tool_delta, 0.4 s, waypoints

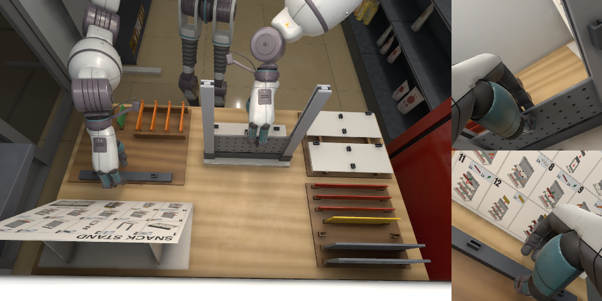R -295 718 295, 0 100 0, -1 0 -100, 38, tips 21 29 153, 30 87 155, 6 87 155. L 110 623 374, 0 99 -15, -4 15 99, 5, tips 22 -45 153, 30 -70 155, 6 -71 154. Base. Camera 1639, 4 89 46, 100 -4 0

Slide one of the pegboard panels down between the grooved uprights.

R500500500t501500500i499500500 L499497467500500500510t500505500i500493500m500495500 B500500500
